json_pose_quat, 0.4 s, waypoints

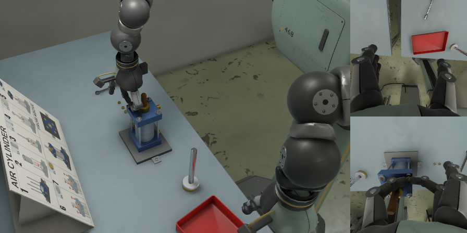R 550 -195 156, 0 0 -100, 5 -100 0, 4, tips 0 -12 129, 23 80 144, 0 10 131, -23 89 140. L 536 401 340, 0 0 -100, 0 -100 0, 126, tips 0 76 145, 23 -74 147, 0 -74 147, -23 -74 147. Base. Camera 866 606 996, -35 -60 -72, -88 47 4
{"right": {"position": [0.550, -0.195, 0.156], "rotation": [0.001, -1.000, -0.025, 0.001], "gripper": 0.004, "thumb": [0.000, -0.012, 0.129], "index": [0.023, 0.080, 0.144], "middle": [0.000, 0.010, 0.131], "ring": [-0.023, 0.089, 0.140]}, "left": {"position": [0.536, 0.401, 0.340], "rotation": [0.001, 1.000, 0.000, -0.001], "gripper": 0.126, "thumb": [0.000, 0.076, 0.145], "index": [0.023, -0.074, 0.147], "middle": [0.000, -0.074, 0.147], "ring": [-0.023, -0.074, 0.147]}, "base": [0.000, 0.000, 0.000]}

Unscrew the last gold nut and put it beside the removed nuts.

{"right": {"position": [0.549, -0.194, 0.155], "rotation": [0.000, -0.999, 0.035, 0.002], "gripper": 0.005, "thumb": [0.000, -0.013, 0.129], "index": [0.023, 0.081, 0.144], "middle": [0.000, 0.011, 0.131]}, "left": {"position": [0.537, 0.401, 0.340]}}
